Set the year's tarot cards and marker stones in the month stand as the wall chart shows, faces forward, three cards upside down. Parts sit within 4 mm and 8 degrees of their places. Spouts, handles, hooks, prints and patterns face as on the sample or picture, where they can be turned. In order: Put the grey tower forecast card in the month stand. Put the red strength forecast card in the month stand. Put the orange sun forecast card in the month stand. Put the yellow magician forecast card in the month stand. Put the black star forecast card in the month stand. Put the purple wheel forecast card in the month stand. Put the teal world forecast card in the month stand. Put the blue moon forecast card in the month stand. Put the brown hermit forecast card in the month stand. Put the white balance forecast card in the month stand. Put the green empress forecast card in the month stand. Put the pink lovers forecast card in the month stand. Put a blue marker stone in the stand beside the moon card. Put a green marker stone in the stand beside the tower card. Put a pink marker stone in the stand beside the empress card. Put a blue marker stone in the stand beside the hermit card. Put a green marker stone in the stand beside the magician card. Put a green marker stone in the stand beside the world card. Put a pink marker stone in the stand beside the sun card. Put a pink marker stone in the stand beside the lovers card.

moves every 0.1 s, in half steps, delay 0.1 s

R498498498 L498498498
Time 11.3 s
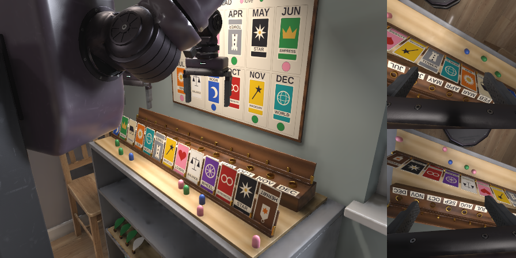C521 R508560445500600500411500546110e535466378 L444578504500600500411500546110e374490492

hold
R502498498
R508496497502498500500
R513494494502496500500
R519494494502494500500
R523492493502492498500e497494488
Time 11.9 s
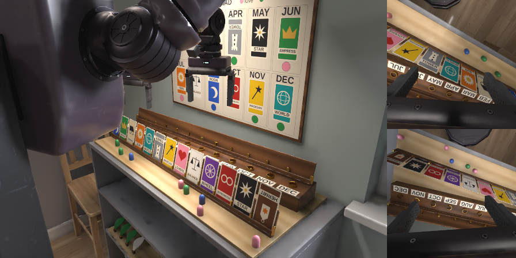C521 R510560445500600501410500544110e535467377 L444578504500600500411500546110e374490492

R529490493504490498500e496492482
R533488490504488500500e499496476
R537488488504488500500e501500474
R541488485504486500500e501502472
R544488483506484499500e500502468
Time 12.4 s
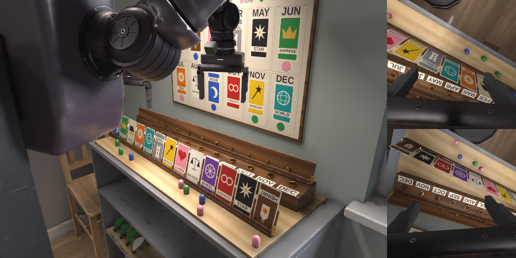C521 R519557443500600504406499534110e535466369 L444578504500600500411500546110e374490492

R546488481506482499500e500504464
R548488479506478499500e500506462
R546490477508476501500e500508460
R544492475508476501500e501512458
R543494473510474501500e502516460
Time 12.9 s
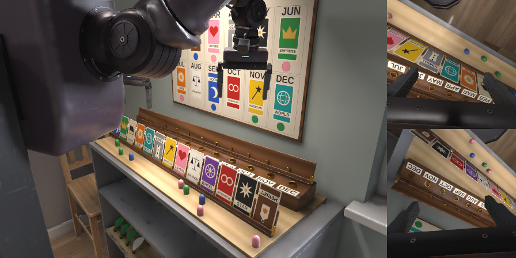C521 R533554438498599511401496515110e536468357 L445578504500600500411500546110e374490492

R541498471510470501500e503520457 L498500498
R537500472512468501500e504524459
R531506472512464503500e504528459
R525510475514462502500e504532461
R520514478516460502500
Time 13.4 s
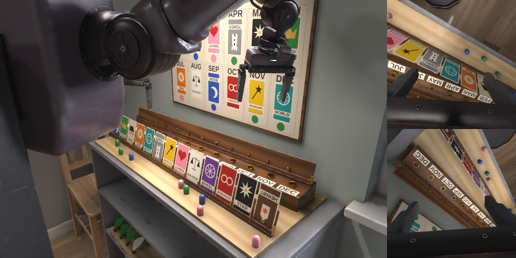C521 R544555430490597520402493483110e536475343 L445578504500600500411500546110e374490492

R514518480518456500500
R506524485520452500500e509546471
R499528490522450500500e511554477
R493530495524448499500e512556483
R486532502526446497500e513554489
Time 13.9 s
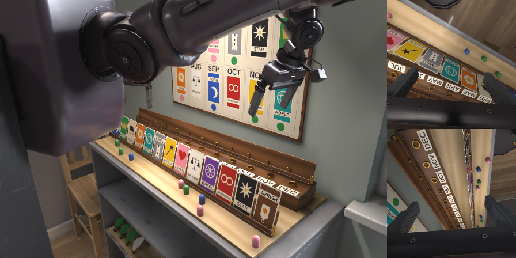C521 R547562427477592532418500442110e538488333 L445578504500600500411500546110e374490492

R479532508528444495500e516558496
R471534513530440495500e518560500
R464534518531438492500e517558512
R460532525533438490500e520558514
R457528529535438490500e519558526
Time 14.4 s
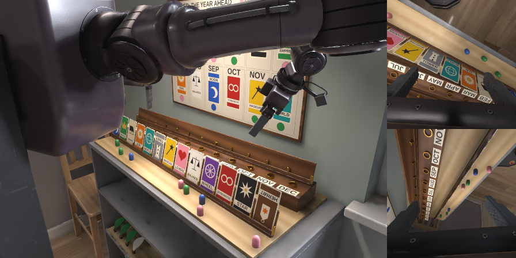C521 R540572431461583539462524411110e541502332 L445578504500600500411500546110e374490492

R451526532535436488500e520550532
R449526532537436486500
R449524530537436486500
R449520530538436484500e517534544 Le506502499
R449518530538436484500e519522546
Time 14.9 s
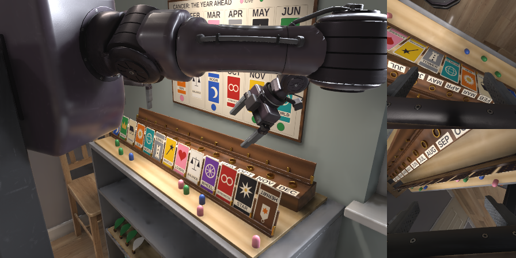C521 R528579440446575538520555419110e546514339 L445578504500600500411500546110e374490492

R447516532540432481500e518516554
R451516526538436482500e518512552
R458516521534438482500e514504555
R464514516534440480500e514498553
R467512514532442480500e510496551
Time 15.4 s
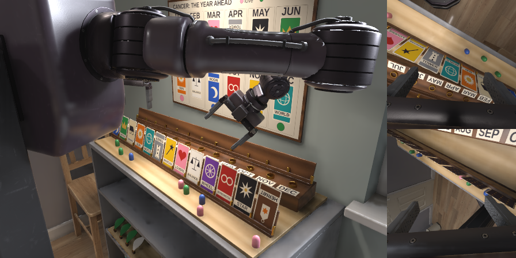C521 R516584447438573528566568469110e550518352 L445578504500600500411500546110e374490492

R471512511530444483500e508490551
R479510508528446483500e508490549
R485508508528450483500e505486542
R488510503524452483500e503480542
R492506503522454483500e503474542
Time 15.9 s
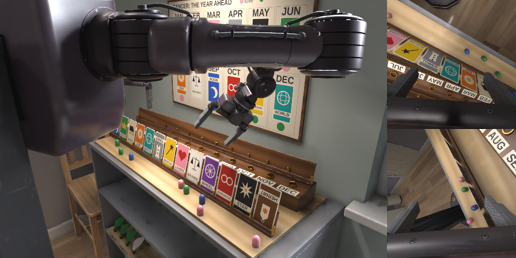C521 R510587450439577517578557525110e551515363 L445578504500600500411500546110e374490492

R496506500521456486500e500476538
R502506500519460486500
R504504500517464486500e497480530
R506502497513468489500
R508502497511470489500e497476528
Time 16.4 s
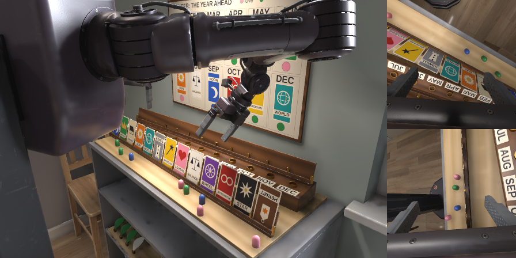C521 R511589450445583508568539563110e551509371 L445578504500600500411500546110e374490492

R508502497511474491500e496476523
R508500499509478491500e498480518
R508500497507482491500e496486519
R506500497505486493500e498486514
R504500496504490496500
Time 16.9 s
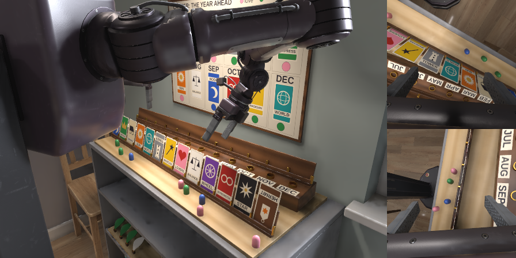C521 R514590450451587504555528579110e551504375 L445578504500600500411500546110e374490492

R502498498502492498500
hold
R498498498
hold
hold
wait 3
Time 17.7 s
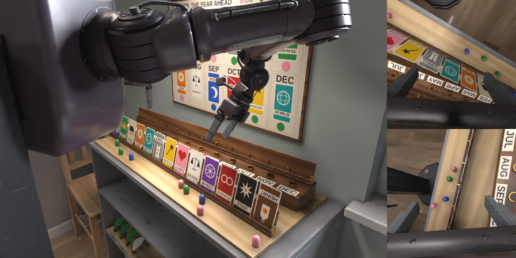C521 R515590450451587503551526582110e550502376 L445578504500600500411500546110e374490492

R496498496
hold
R496496498
hold
hold
L496500498500514498460e506490497
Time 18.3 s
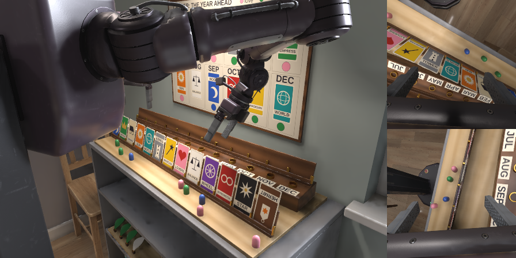C521 R514590450451587503552526582110e550502376 L445578504500600500411500546110e374490492

L496502496498532498460e505478493
L493506495496558496460
L493510495493580493500e498492496
L493510495493592491500e496496498
L491510495495598489460e494502501
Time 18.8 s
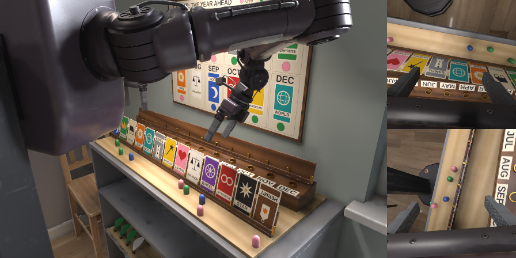C521 R514590450451587503551526582110e550502376 L444579503502600496437505578098e373487490

L491510495494600487460
L493510495496598486465
L493510493498598484500
L493510493498600482500
L493510495500600480500
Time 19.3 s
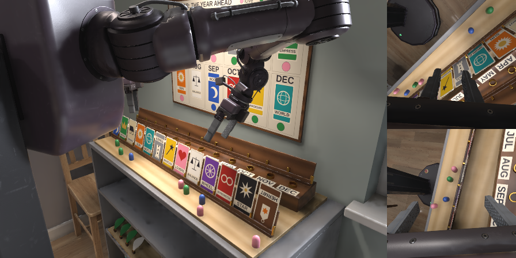C521 R514590450451587503552526582110e550502376 L443583502507599487526510596034e370486490

L493510495500598478500e494514505
L491512493502598478500e492516505
L491512495501596476500e491516505
L493510495503596473500e494514505
L493510493503596472500e494516505
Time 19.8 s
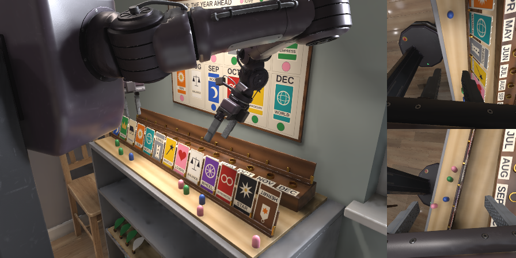C521 R514590450451587503552526582110e550502376 L442586501512597479593497536034e367489491

L493510493505598469500e496514504
L493510495506596467500e494516505
L493510495506594467500e496514504
L493510493506594465500e498516504
L493510493508594463500e496518504
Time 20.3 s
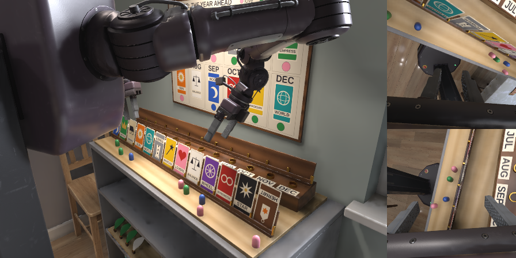C521 R514590450452587503552526582110e550502376 L440589500516594470581470450034e365492491

L493510495510592461500e494514503
L493510495509592459500e496512502
L491510493509590459500e502516504
L493510495511586458500e500518504
L493508495512580460500e504514504
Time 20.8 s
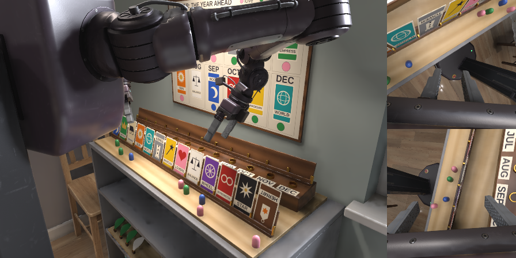C521 R514590450451587503552526582110e550502376 L439592499521590462500461408034e362496492

L493506495509560469500
L496504496506538479500
L498500496503518490500e506506501
L500498498502506498500
hold
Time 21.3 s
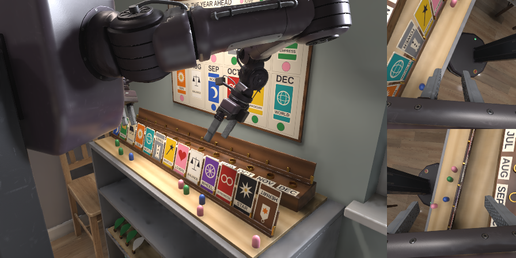C521 R514590450452587503552526582110e550502376 L438594498523587457449474418034e361498492

hold
hold
hold
L496498496
L495498494
hold
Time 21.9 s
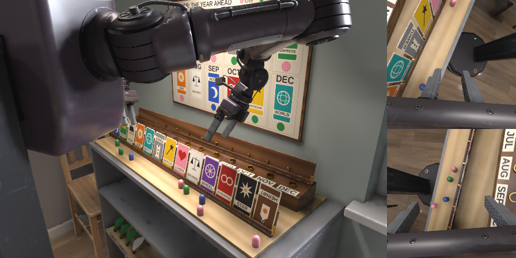C521 R514590450451587503552526582110e550502376 L438594498523588458448474418034e361498492

L498498498
hold
hold
B501502496
B506507483
B512514466
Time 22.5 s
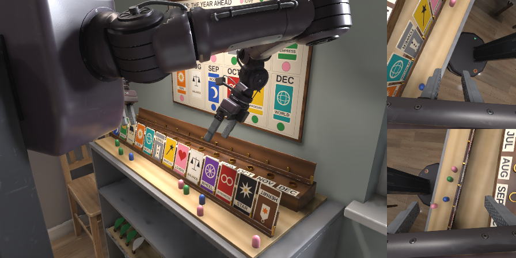C521 R514590450451587503552526581110e550502376 L438593498523588458448474419034e361498492

B517520450
B521524440
B523525436
B522524439
B519521446
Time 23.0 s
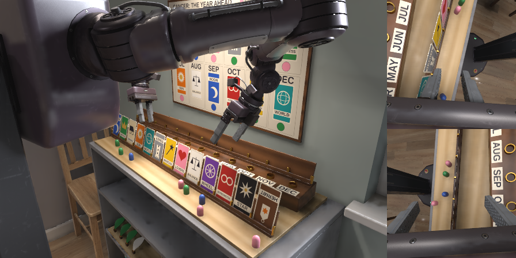C521 R521590444453587512566526570110e543502365 L456594506514588454434474430034e379498515

B514516459
B508509476
hold
hold
hold
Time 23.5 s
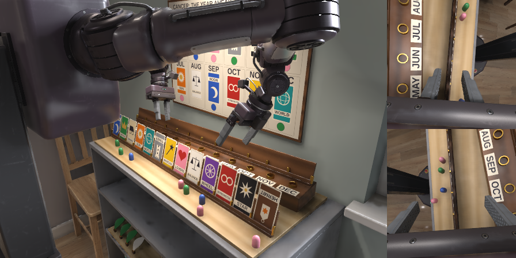C521 R526590440455587518575526561110e536502357 L468594509508588452425474439034e393498528

hold
hold
hold
hold
hold
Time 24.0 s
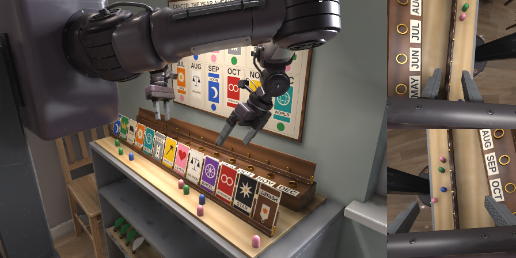C521 R526590439455587518575526561110e537502358 L468594509508588453425474439034e394498527

hold
hold
R496510496500500500460 L498506496
R493526495500500500460 L496516496
R491544493500500500460 L493530495
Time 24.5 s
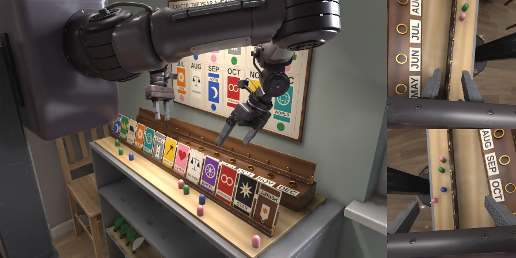C521 R525590439455587518575526561110e537503358 L468594508508588453425474439034e394498528

R489558491 L493540491
R489560487 L489548489
R487556487500500498460 L489548489e505538506
R487550489502502498460 L487546489e504540504
R487542491502502500467 L487542491
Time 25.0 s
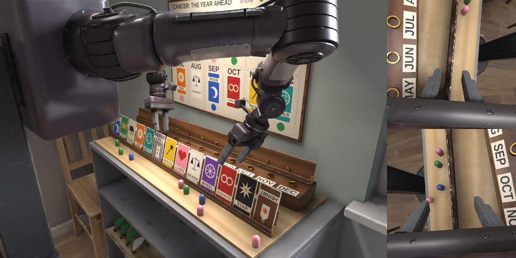C521 R523605437455588517575526561068e538508359 L467605507508588453425474439034e394505529

R489530493500500500500 L489532495
R493520495 L493520495
R498510496 L496510496
hold
hold
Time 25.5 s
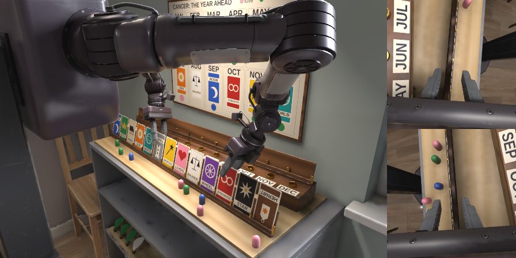C521 R521613435455588518575526561035e538511360 L465613505508588453425474439034e395509529

hold
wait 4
R498498498500500500466 L498498500500500498466
hold
L498498498
hold
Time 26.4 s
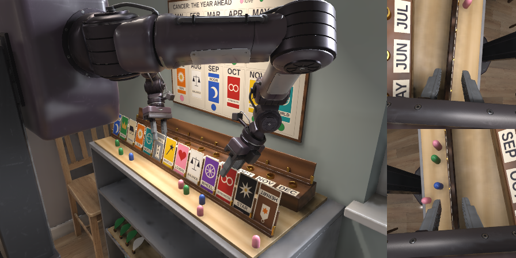C521 R521613435455588518575526561035e538511360 L465613505509588452425474439034e394509529

hold
hold
hold
hold
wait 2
R500486502 L500486502
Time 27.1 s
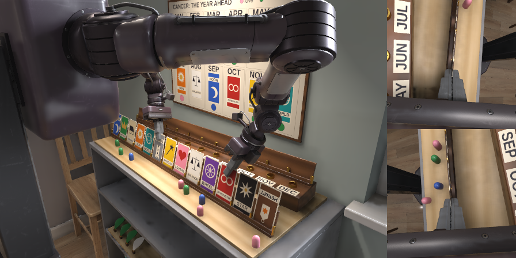C521 R521613435455588518575526561000e538511360 L465613505509587452425474439000e394509529

R502468504 L502470504
R507446507 L507446507
R509428511 L509428511
R512416515 L511416513
R516414516e499464506 L514414515
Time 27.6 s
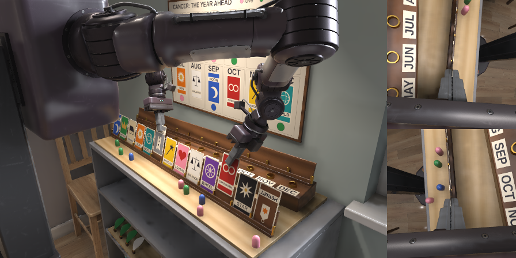C521 R523602437455588518575526561000e537507358 L467602507509588453425475439000e393504529

R525414523e500462518 L523414524
R534420534502500500500e500464536 L530420537
R548446551508498497500e504476550 L527442557500498496500
R557474562513496494500 L515472577501496492500
R549500559515494494500 L496500591503494488500
